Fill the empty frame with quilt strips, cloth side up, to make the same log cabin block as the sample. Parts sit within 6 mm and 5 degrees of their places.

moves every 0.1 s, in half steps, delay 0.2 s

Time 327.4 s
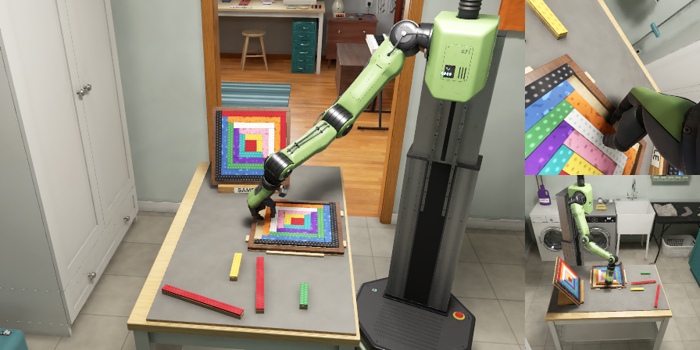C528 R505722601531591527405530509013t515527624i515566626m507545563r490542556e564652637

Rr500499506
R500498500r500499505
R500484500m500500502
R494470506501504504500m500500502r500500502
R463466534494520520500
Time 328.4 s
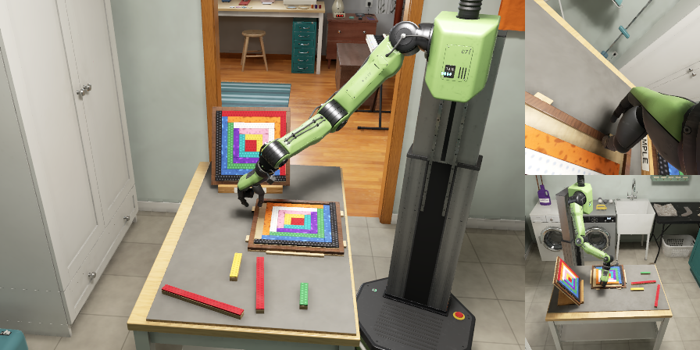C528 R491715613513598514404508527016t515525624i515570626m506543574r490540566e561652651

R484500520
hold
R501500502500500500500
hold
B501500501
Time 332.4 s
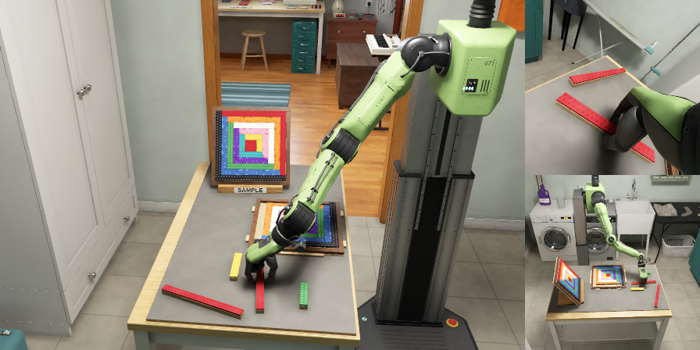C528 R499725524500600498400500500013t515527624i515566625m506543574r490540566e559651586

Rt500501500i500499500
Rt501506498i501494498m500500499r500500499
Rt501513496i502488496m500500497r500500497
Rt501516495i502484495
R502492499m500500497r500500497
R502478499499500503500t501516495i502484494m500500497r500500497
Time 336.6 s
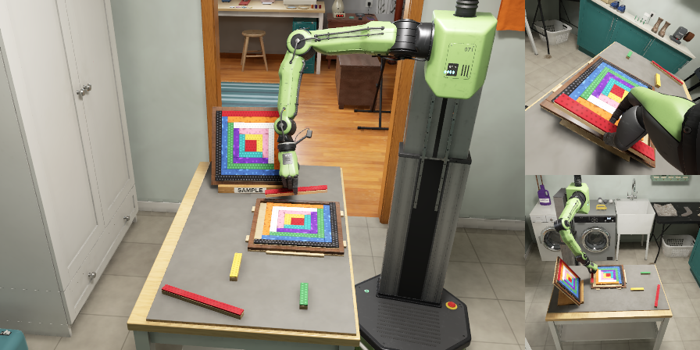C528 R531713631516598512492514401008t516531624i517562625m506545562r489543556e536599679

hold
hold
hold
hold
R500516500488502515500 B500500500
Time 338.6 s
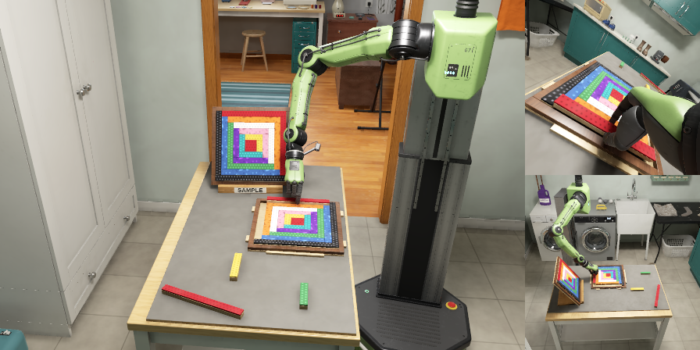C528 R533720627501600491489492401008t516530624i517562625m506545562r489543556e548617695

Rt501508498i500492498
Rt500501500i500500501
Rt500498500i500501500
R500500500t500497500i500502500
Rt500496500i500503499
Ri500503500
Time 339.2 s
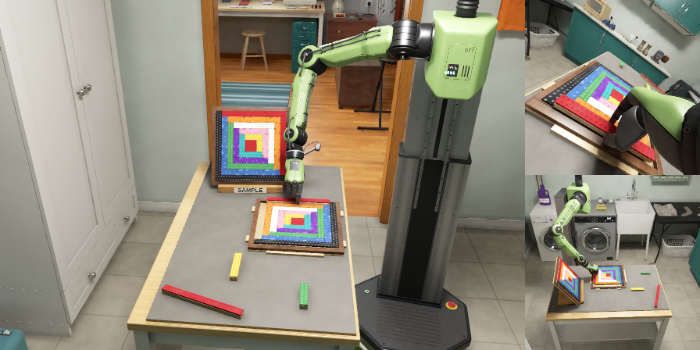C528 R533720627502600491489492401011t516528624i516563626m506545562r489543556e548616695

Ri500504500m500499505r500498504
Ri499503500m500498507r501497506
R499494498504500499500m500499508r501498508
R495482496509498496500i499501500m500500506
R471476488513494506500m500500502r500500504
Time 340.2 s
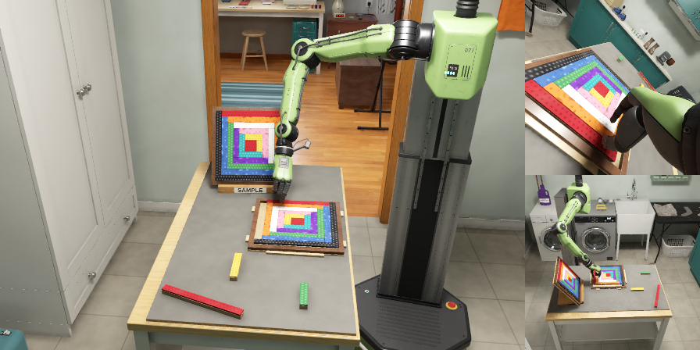C528 R519715624486599501496500400016t515525624i515569625m506543572r490540566e541608687

R387502503500530540500
R386508508501538538500
R387512510502546532500
R390518511503554527500
R409518507505550518500
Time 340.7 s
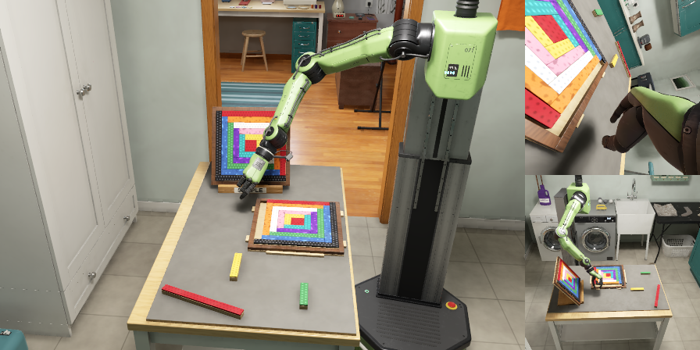C528 R486713624451587511476499403016t515525624i515569625m506543574r490540566e545621687

R440514504506536508500
R467506500505522504500
hold
R497498499
hold
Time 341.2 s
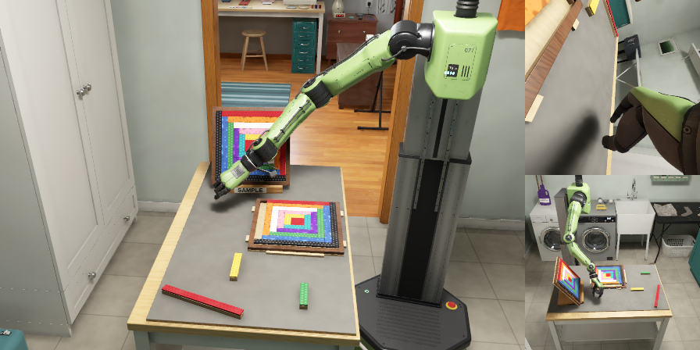C528 R465716628448578535442497419016t516525624i515569625m506543574r490540566e551639673

hold
B503500501
B510500503
B520500507
B531500510
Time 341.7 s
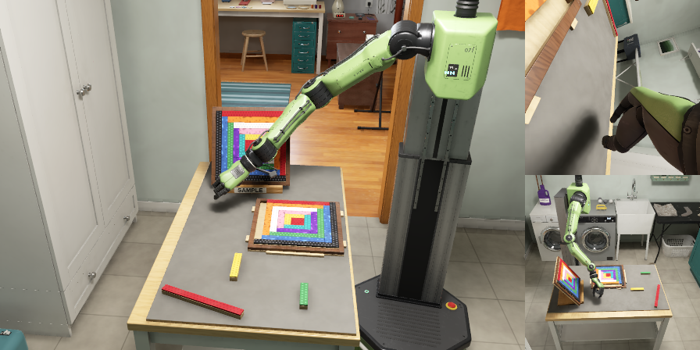C528 R465716628448578535442497419016t516525624i515569625m506543574r490540566e551639672

B541500513
B549501516
B556501518
B561501519
B564501520
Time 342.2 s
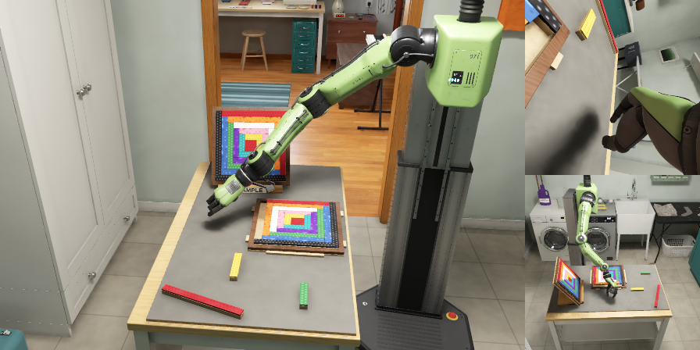C528 R462716596446578532446497416016t516525624i515569625m506543574r490540566e546639649

R501500497 B566501522
R501500497 B566501521
B563501521
B558501520
B553501518
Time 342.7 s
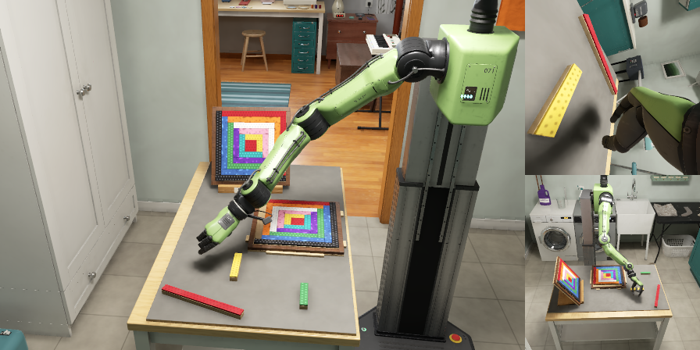C528 R459716545444578528453497412016t516525624i515569625m506543574r490540566e539639605

R501498504 B546501515
R501498504 B538501512
B528500509
B517500505
B507500502
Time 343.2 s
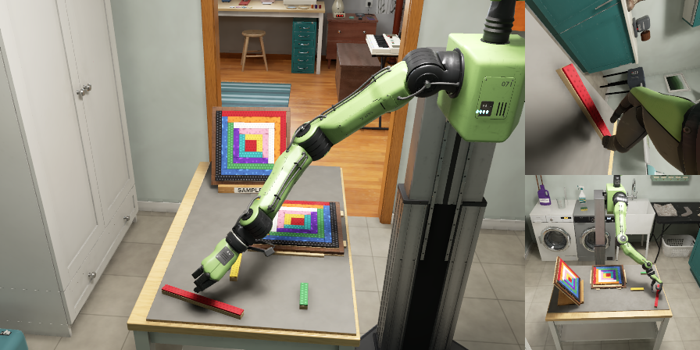C528 R461716508442578524458498409016t516525624i515569625m506543574r490540566e536639570

hold
hold
hold
hold
R502516499502500499500
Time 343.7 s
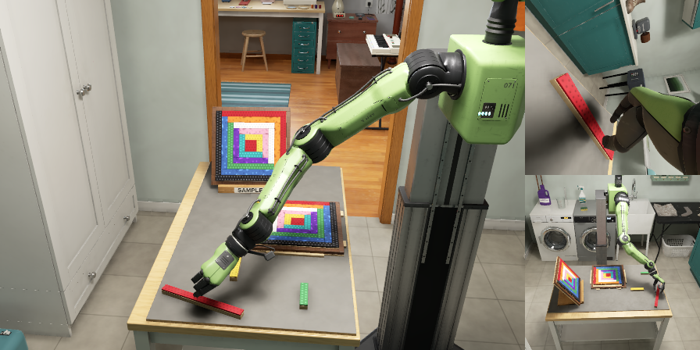C528 R461716505442578524459497409016t516525624i515569625m506543574r490540566e536639565

R504532502504500499500
R504534502503500498500
R500528500
R501522497501500497500
R502516499
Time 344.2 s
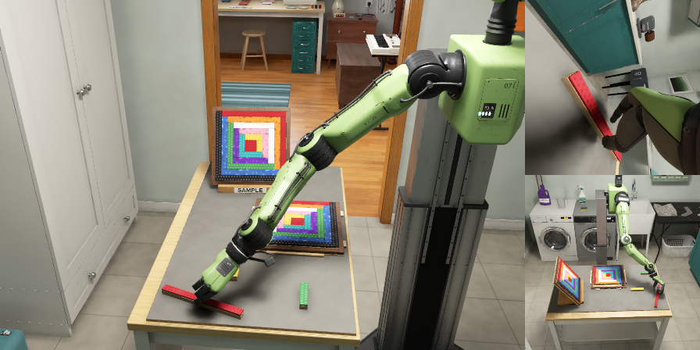C528 R461722505443578525459500409016t516525624i515569625m506543574r490540566e538643561

hold
R501502502
R500500500
hold
Rt500504500i500496500
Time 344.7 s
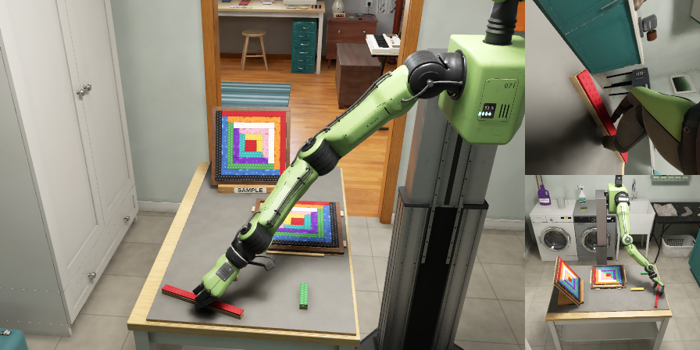C528 R461725505444579526459500409016t516525624i515569625m506543574r490540566e540645558

Ri500495500
Rt499504500i500495500
Rt499504500i500494500
Ri500494500
Rt500501500i500498500
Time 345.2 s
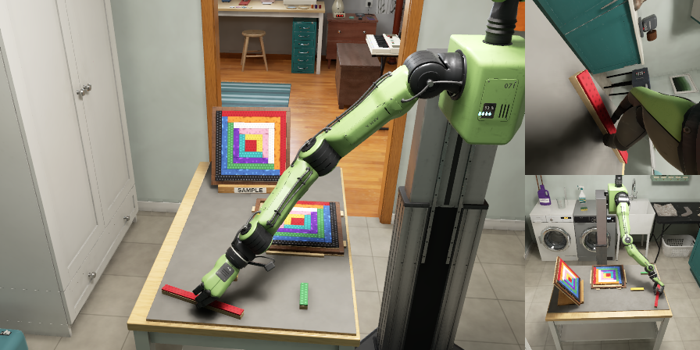C528 R461725505444579526459500409010t515529624i515565626m506543574r490540566e540645558

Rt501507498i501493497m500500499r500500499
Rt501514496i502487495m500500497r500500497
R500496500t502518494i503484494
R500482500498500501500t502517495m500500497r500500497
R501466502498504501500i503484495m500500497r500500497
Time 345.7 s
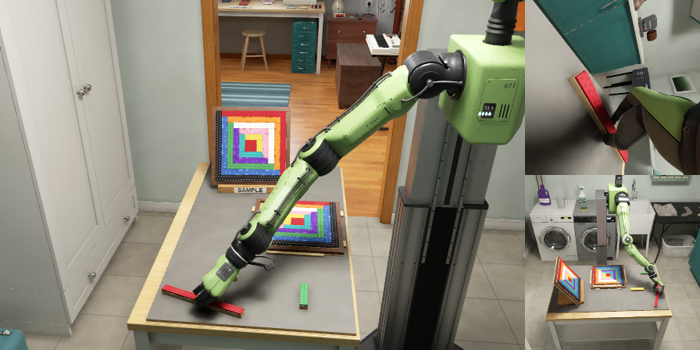C528 R461725505444579526459500409008t515530624i515562625m506544573r490540564e540645558

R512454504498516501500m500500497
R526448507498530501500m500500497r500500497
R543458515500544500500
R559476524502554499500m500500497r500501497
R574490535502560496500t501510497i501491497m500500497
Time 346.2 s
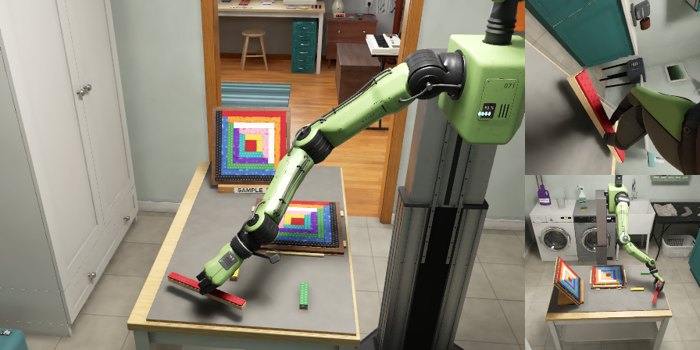C528 R465715507448579533444499417006t515531624i516561625m507544568r490540559e536639565

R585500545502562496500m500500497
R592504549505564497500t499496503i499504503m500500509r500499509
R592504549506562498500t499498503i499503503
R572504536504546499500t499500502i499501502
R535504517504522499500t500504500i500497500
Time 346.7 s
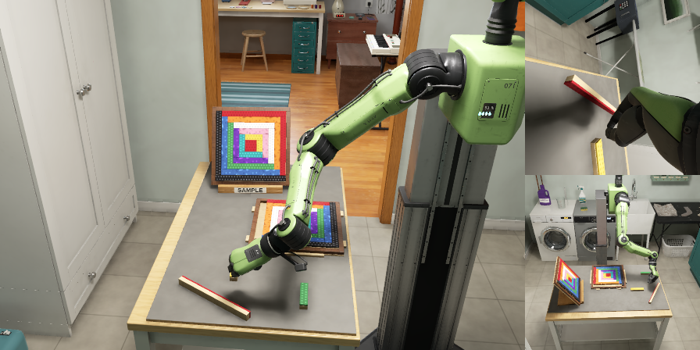C528 R488713518477579557408502460000t516539623i517553624m507543570r490540562e539643567

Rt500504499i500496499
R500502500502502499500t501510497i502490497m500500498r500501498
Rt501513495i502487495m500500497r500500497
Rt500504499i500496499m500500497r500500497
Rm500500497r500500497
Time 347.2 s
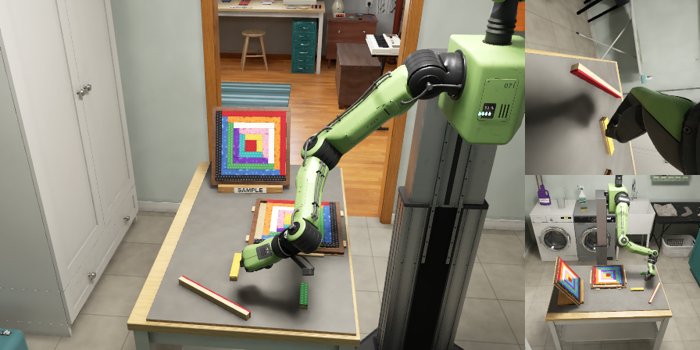C528 R495713522486578561403503475000t515541624i517552625m507544574r490540565e543647566

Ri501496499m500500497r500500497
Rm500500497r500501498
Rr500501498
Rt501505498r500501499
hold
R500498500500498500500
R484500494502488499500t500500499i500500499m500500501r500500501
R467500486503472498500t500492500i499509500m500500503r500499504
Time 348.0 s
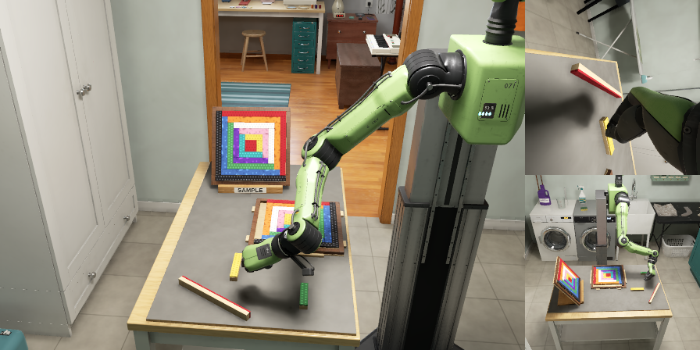C528 R495713522486578561403503475000t515541624i517552626m507544568r490541560e543647566

R447502478505456497500t500485500i498517500m500500505r500499505
R434502472508444497500t500485500i498516500m500500505r500499505
R430500470509440499500t500490500m499500502
R436500473508442502500m499500501r500500501
R452500481507456503500i500502500
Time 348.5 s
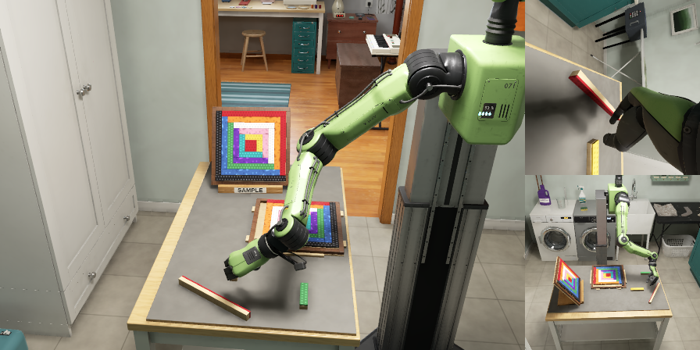C528 R483713517469576558416507447011t515528624i515566626m507544573r490540565e539643567

R468498488504470502500
R484498494501484502500
hold
hold
R502498499500500500500
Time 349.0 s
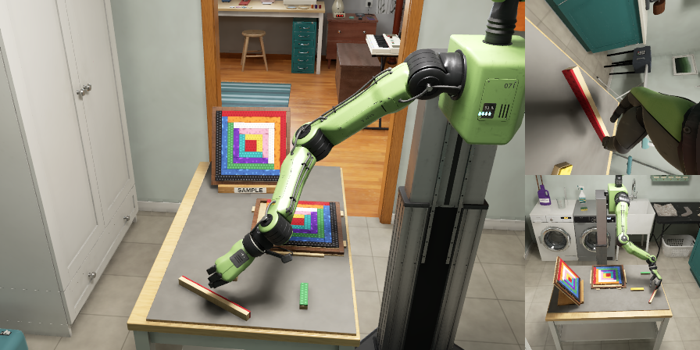C528 R471713512449572547440510421018t515524624i515570625m506544574r490540566e536639568

R500500500
R500512500499500498500
R500528500499500496500
R499532498498500494500
R500528500
R500520500498500497500
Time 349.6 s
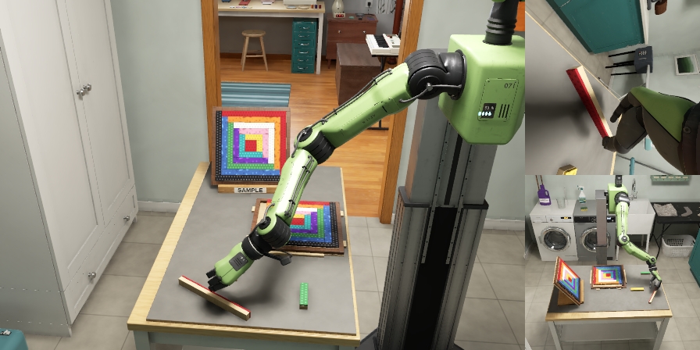C528 R471717512451574547440511420018t515524624i515570625m506544574r490540566e537641567

R500514500
R499504498
R498502497
R494502492
R494502492
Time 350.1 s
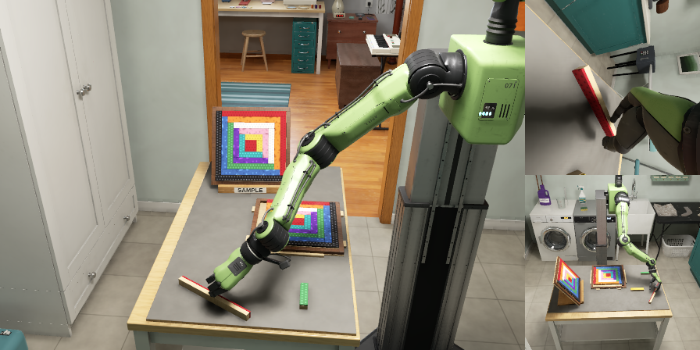C528 R471721512452575546441511420017t515524624i515569625m506544574r490540566e539643564

R494502492
R494502492
R496502493i500499500
R496502493
R494502492500500500500
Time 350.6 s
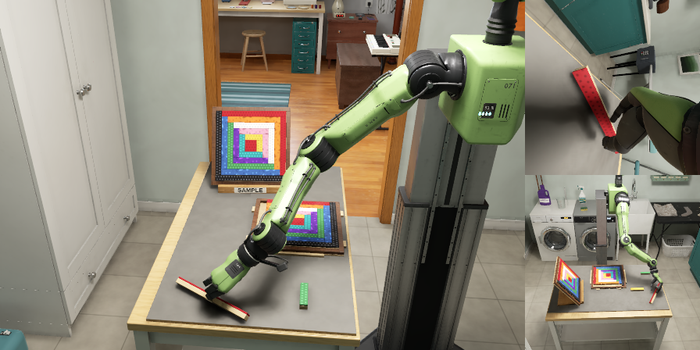C528 R469721509453575546441511420018t515524624i515570625m506544574r490540566e540644562

R495502489i499500500
R493502490500500500500
R493502490
R493504490500500500500
R494504492
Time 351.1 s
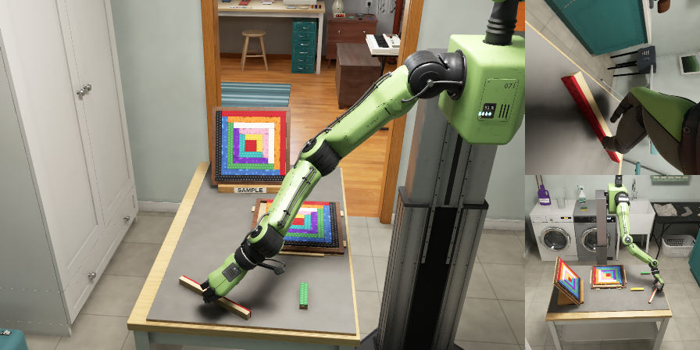C528 R467722507453576546441511420017t515524624i515570625m506544574r490540566e541645558

R493500490500500500500
R494492492
R499482498501500502500
R503472505502500506500
R507468507502500506500
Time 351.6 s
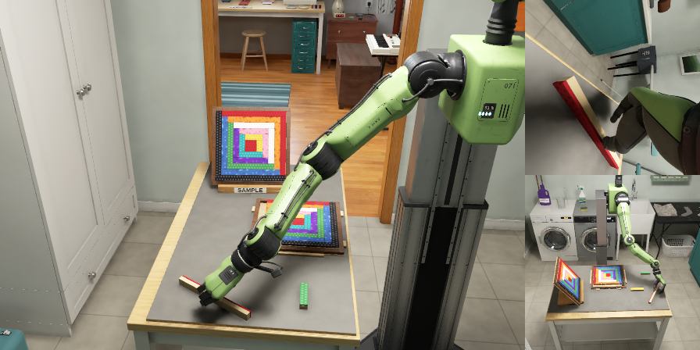C528 R466721505453575546441512420017t515524624i515570625m506544574r490540566e541646553

R507470507502500506500
R506482506
R501492502
hold
hold
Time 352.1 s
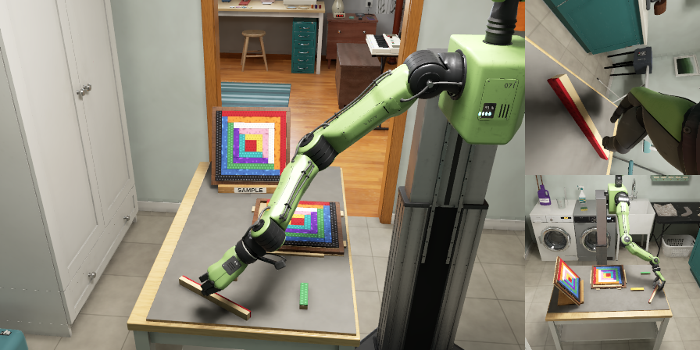C528 R467715506450573547440510420017t515524624i515570625m506544574r490540566e538643560

R502506506490500499500
R503510512479500497500
R506508513476500497500
R506510508481500496500
R505524504489500495500
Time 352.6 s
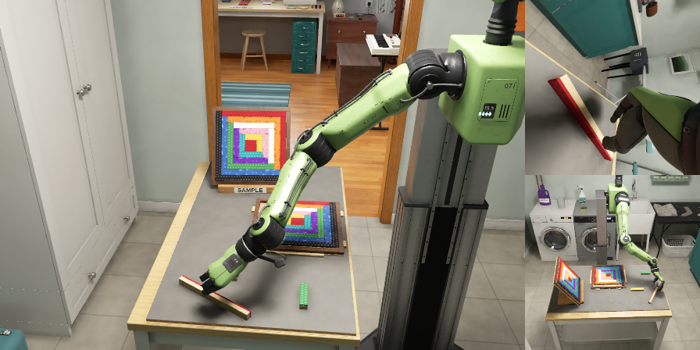C528 R467716508451578539440503420017t515524624i515570625m506544574r490540566e537641563

R501536502497500495500
R499534498499500496500
R498526497499500496500
R498514497
R498504497
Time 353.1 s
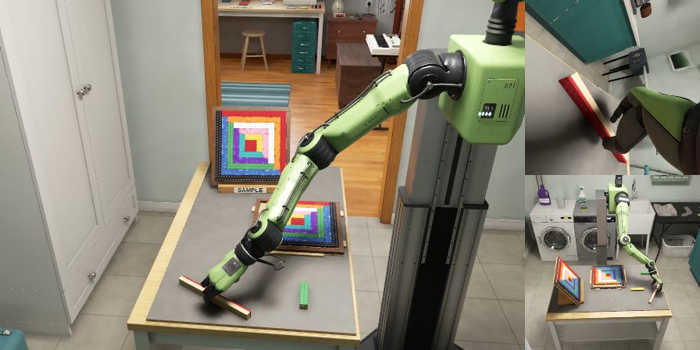C528 R468723508455583534440500420017t515524624i515570625m506544574r490540566e539643564

R498498494
R496494493
R496492493501500502500
R496490493
R496492493
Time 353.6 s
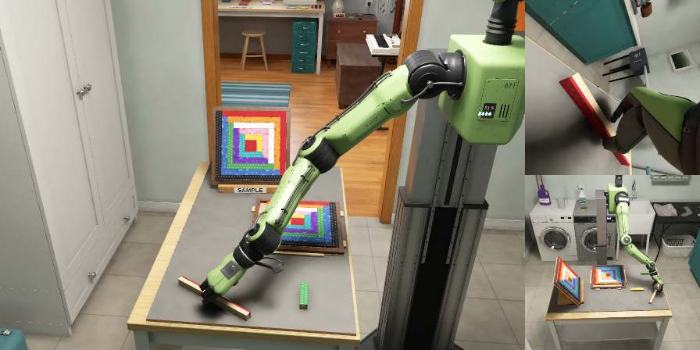C528 R467724507455583534440500420018t515524624i515570625m506544574r490540566e540645561

R494494492
R493494490500500500500
R493494490
R494496492500498500500
R494498492
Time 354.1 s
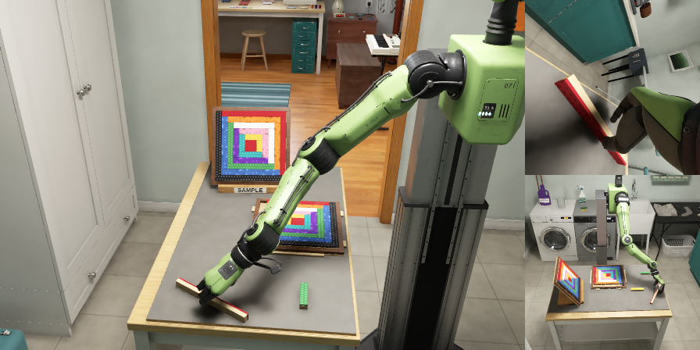C528 R465722504454582534440500420018t515524624i515570625m506544574r490540566e540645559

R494498492500500500500
R494498492
R497492495501500502500
R499484498
R502474503501500504500
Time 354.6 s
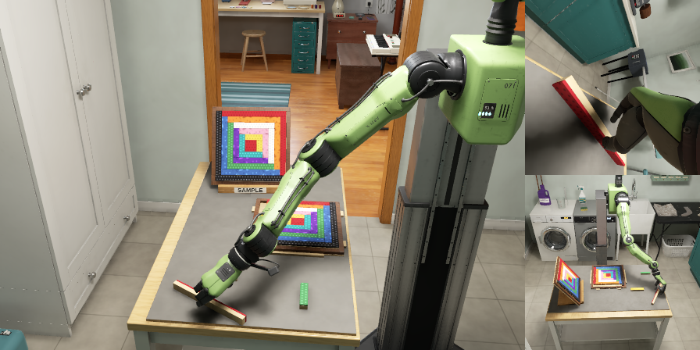C528 R464722502454582534441499420018t515524624i515570625m506544574r490540566e540645556

R506470508501500504500
R506480508
hold
hold
hold
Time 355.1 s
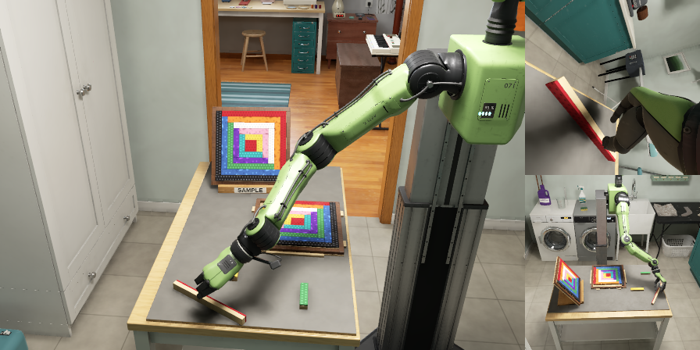C528 R464716503451580534441498420018t515524624i515570625m506544574r490540566e538642561

R502496503498498501500t500501500i500499500
R504494507496498501500t501506499i501493499m500500499r500500499
R504494507494498499500t500501500i500499500m501500500r499500500
R505496504494498499500t501507499i501493499m500500499r500500499
Rt500499501i500502501m500500501r500500501
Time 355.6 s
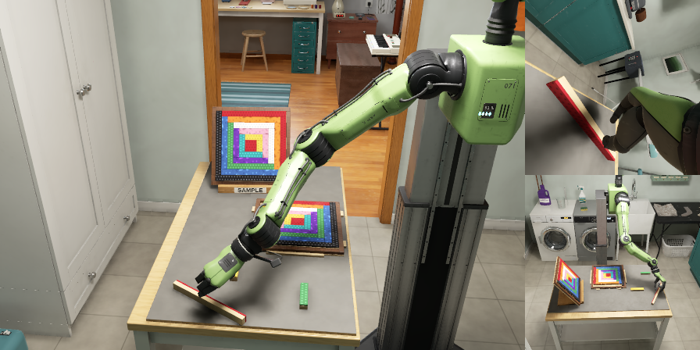C528 R465715504451581532441497419013t515527624i515566625m506544573r490540566e537641563

Rt500503499i500496499m499500500r501500500
Rt499497501i499503501m500500501
hold
R501502502
R500516500504500499500i500501500
R499530498508500497500
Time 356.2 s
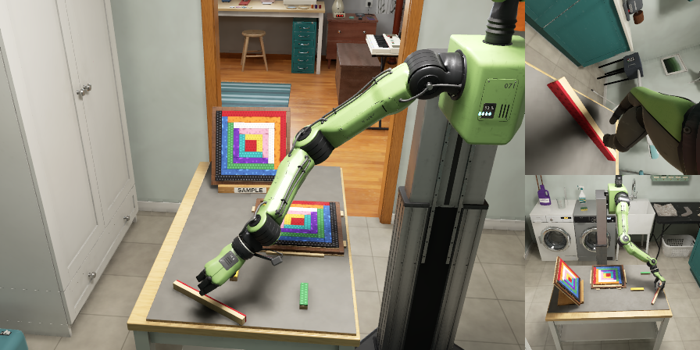C528 R465715504451582530442495419013t515527624i515567626m506543574r491540566e536640565

R501534497505500497500
R501528497502500496500
R500522500501500497500
R501516502
R501508502499500498500
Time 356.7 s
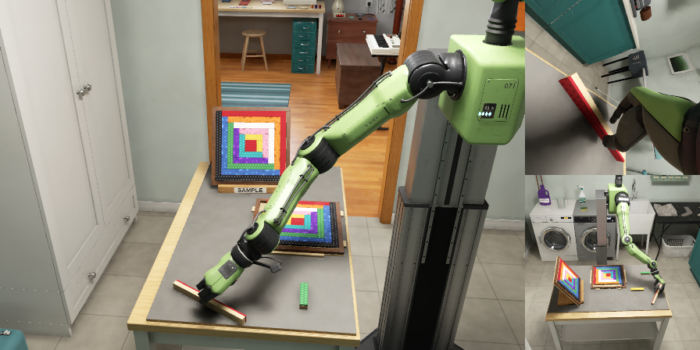C528 R465721504453582533442500419014t515526625i515568626m506543574r491540566e540644559

hold
hold
Rt500505500i500495500
Rt500506500i500494500
Rt500506500i500494500
Rt500505500i500494500
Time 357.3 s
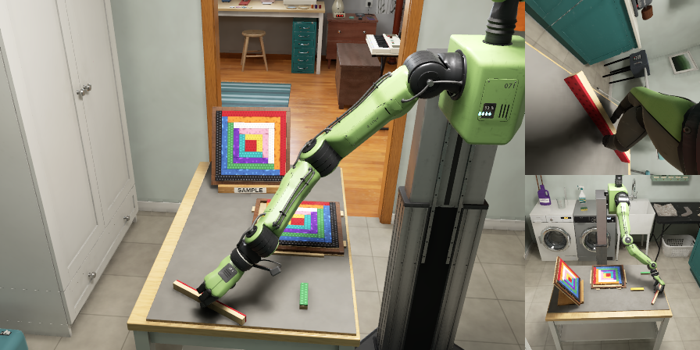C528 R465724504454582533442500419013t515527625i515567626m506543574r491540566e541645557

Rt500500499
Rt500506498i501492498m500500499
Rt501513496i502486495m500500497r500500497
Rt502519494i503483493
R500496500m500500497
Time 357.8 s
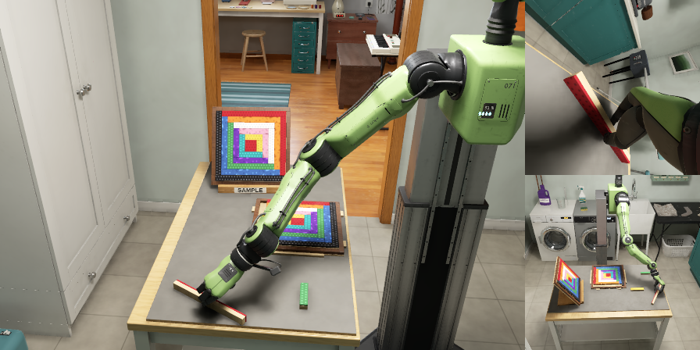C528 R465724504454582533442500419006t515531625i515561627m506543574r491540566e541645557

R500484500498500501500t502520494i503484494m500500497r500500497
R503470501498502504500t502519494m500500497
R514458503497518502500i503483494m500500497r500500497
R527454508497534502500
R542460516498546501500t502518494m500500497r499500497
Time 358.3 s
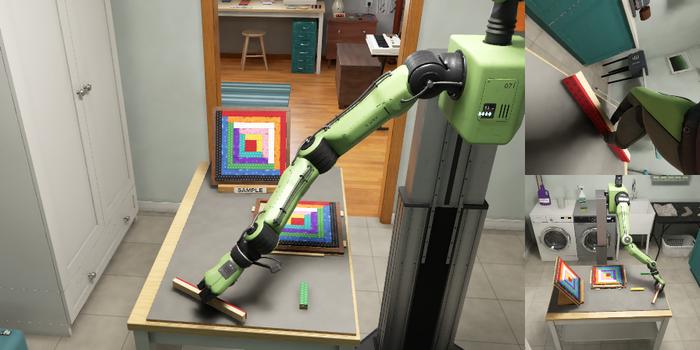C528 R465721504453582533441499419004t515532624i516560626m506544569r491540561e539644560

R555474526500554500500
R569488536501560497500
R580498545502564499500m500500497r500501499
R587508548503564498500
R586516546503560498500
